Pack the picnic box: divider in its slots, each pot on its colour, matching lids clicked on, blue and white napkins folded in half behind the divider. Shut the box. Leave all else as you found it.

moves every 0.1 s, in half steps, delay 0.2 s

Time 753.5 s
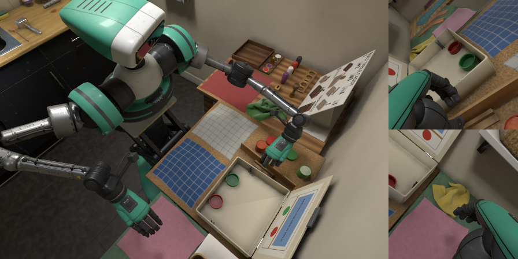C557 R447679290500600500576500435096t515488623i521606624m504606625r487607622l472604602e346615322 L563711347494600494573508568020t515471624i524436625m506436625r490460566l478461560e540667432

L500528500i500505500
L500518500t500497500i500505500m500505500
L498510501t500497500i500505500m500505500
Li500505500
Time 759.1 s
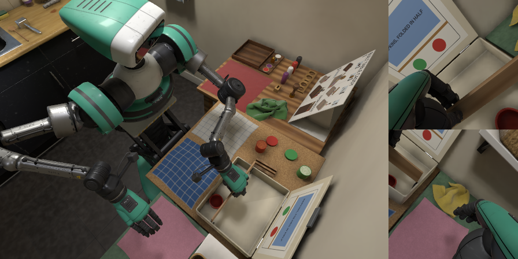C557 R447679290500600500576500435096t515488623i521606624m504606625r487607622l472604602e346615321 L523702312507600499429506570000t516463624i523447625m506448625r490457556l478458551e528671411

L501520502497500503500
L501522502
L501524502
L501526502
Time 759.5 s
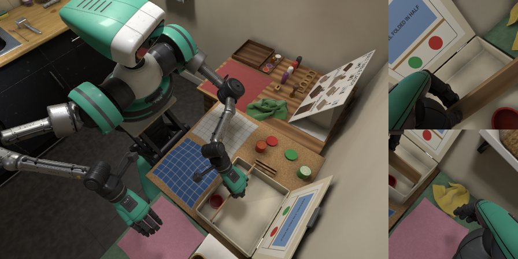C557 R447679290500600500576500435096t515488623i521606624m504606625r487607622l472604602e346615321 L523705312506600496429507570000t515463624i523447625m506448625r490457556l478458551e528673413

hold
Lt504473488i497515494
hold
L502518501
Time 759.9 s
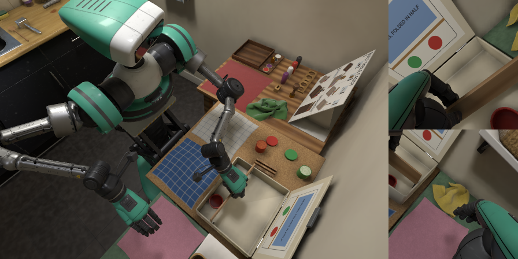C557 R447679290500600500576500435096t515488623i521606624m504606625r487607622l472604602e346615321 L523705312506600495429507570000t514462624i522447625m506448625r490457556l478458551e528673413

L502506501
L502494501
L502492501500498500500
L500490500499496498500
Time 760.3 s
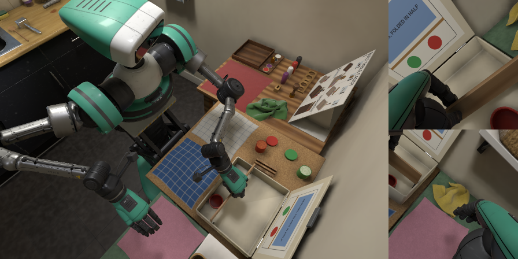C557 R447679290500600500576500435096t515488623i521606624m504606625r487607622l472604602e346615321 L523705312505600497429506570000t515462624i520447626m507448625r490457556l478458551e528673413

L498492499499494496500
L498494499499496496500
hold
hold
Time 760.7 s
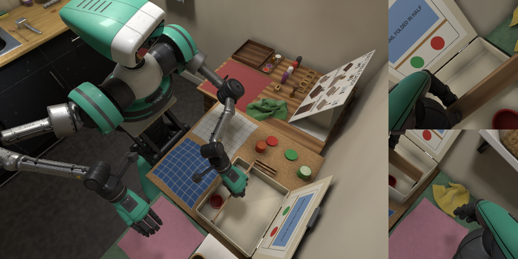C557 R447679290500600500576500435096t515488623i521606624m504606625r487607622l472604602e346615322 L523704312507600496427508568000t515462624i520447626m507448625r490457556l478458551e527673412

L498500501499500498500
L498502501499502498500
L498502501499504498500
L498502501500504500500t502473488i500516493m498513493
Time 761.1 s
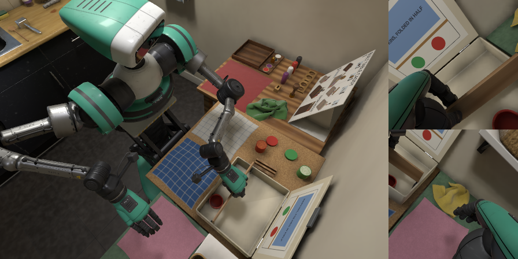C557 R447679290500600500576500435096t515488623i521606624m504606625r487607622l472604602e346615321 L523704312508600496427509568000t515462624i520447626m507448625r490457556l478458551e527673412

hold
L498500501500502500500
Li494512494m496513492
Lt504472487i494508496m495516490
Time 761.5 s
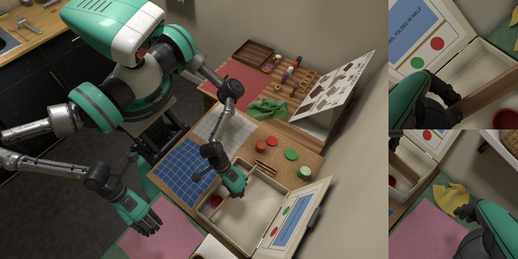C557 R448679290500600500576500435096t515488623i521606624m504606625r487607622l472604602e346615321 L523704312508600496429509569000t514463624i527451625m509447626r490457556l478458551e528673412

Lt505474488i495507496m496515491
L499490502505494494500t505477491m496513493
L496480501508488491500t505479492i497508496
L496478499508484491500t505481493i496510496m501511494
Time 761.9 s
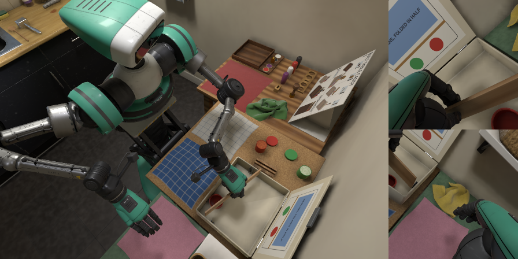C557 R447679290500600500576500435096t515488623i521606624m504606625r487607622l472604602e346615321 L523704312510599497428509569000t513462624i525448625m504447625r490457556l478458551e527673411

L498484499505480494500t504482493
L500492500503476495500i497509496e488488472
L502494499501472498500t503483494i498510496m499509495
L504498499502472499500
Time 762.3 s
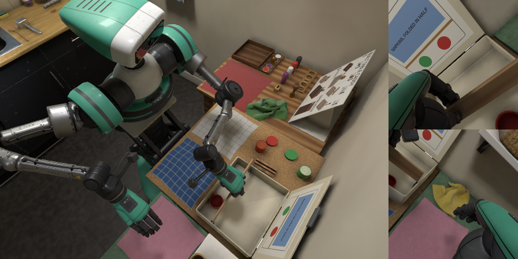C557 R447679290500600500576500435096t515488623i521606624m504606625r487607622l472604602e346615321 L523701312515599503418511556001t515463624i523447626m506447625r490457556l478458551e525670406

L502498499500474500500t503484494
L500498500500482500500
hold
hold
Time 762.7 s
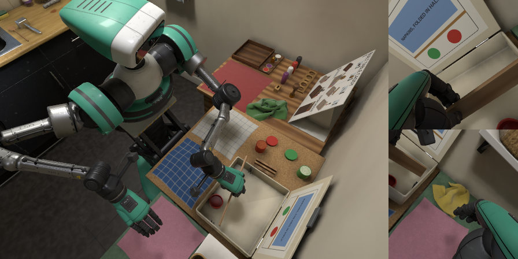C557 R447679290500600500576500435096t515488623i521606624m504606625r487607622l472604602e346615322 L523700312514599505410510543001t514463624i524447625m506447625r490457556l478458551e521670401

hold
L500500500500510500500
L501502502499520502500
L502504501499524504500
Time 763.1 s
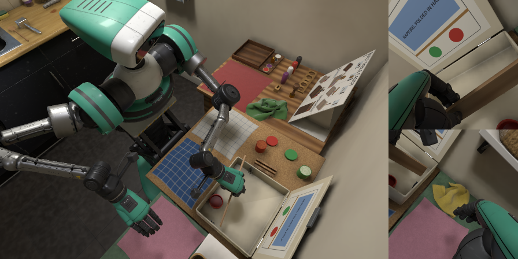C557 R447679290500600500576500435096t515488623i521606624m504606625r487607622l472604602e346615322 L523700312514599505411510545001t514463624i524447625m506447625r490457556l478458551e522670401

L502504501498526507500
L502504501498526507500
L501504502499522504500
L500500500499514502500
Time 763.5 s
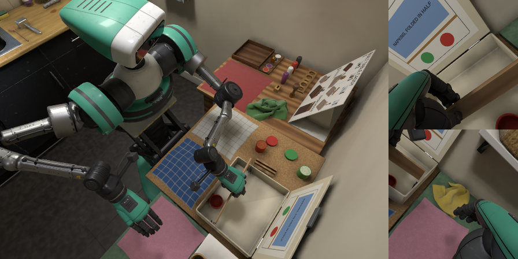C557 R447679290500600500576500435096t515488623i521606624m504606625r487607622l472604602e346615322 L523701312510599502420507560001t514463624i524447625m506447625r490457556l478458551e525671407

hold
hold
hold
L498506499
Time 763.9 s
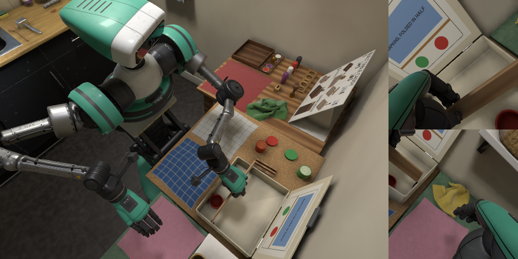C557 R447679290500600500576500435096t515488623i521606624m504606625r487607622l472604602e346615322 L523702312510600501424507565001t514463624i524448625m506447625r490457556l478458551e526671409

L498512499
L499514498498502501500
L500514500497500503500
L501516502495500504500
L501518502
